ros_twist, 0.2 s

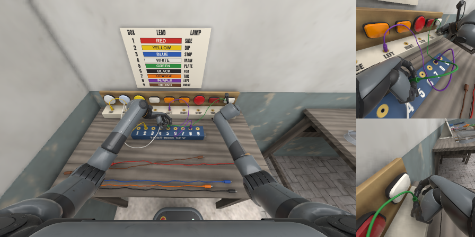R 719 -339 57, 69 16 -70, 10 -99 -12, 0, tips 17 35 107, 25 59 109, 6 45 63, -14 43 56. L 554 61 60, -54 -50 -68, -82 49 30, 0, tips 15 -40 105, 25 -61 108, 6 -45 63, -14 -43 56. Base. Head 0 49. Camera 126 1 630, 66 0 -75, 0 -100 0

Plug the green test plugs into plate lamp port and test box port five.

right_twist: {linear: {x: 0.000, y: 0.000, z: 0.000}, angular: {x: 0.00, y: 0.00, z: 0.00}}
right_gripper: {position: 0.000}
right_thumb: {thumb_x: 0.000, thumb_y: 0.000, thumb_z: 0.000}
right_index: {index_x: 0.000, index_y: 0.000, index_z: 0.000}
right_middle: {middle_x: 0.000, middle_y: 0.000, middle_z: 0.000}
right_ring: {ring_x: 0.000, ring_y: 0.000, ring_z: 0.000}
left_twist: {linear: {x: -0.029, y: -0.031, z: 0.036}, angular: {x: -0.13, y: 0.09, z: 0.04}}
left_gripper: {position: 0.000}
left_thumb: {thumb_x: 0.000, thumb_y: 0.000, thumb_z: 0.000}
left_index: {index_x: 0.000, index_y: 0.000, index_z: 0.000}
left_middle: {middle_x: 0.000, middle_y: 0.000, middle_z: 0.000}
left_ring: {ring_x: 0.000, ring_y: 0.000, ring_z: 0.000}
cmd_vel: {linear: {x: 0.000, y: 0.000}, angular: {z: 0.00}}
head: {pan: 0.00, tilt: 0.00}
